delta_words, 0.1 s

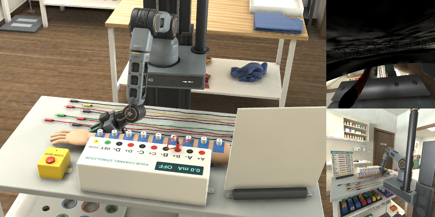R -264 1012 1390, -85 53 7, -8 0 -100, 20. Base. Camera 1035, 0 54 84, 100 0 0

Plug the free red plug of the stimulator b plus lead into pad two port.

R down 1 away 1 tipaway 0 close 20 B500500500
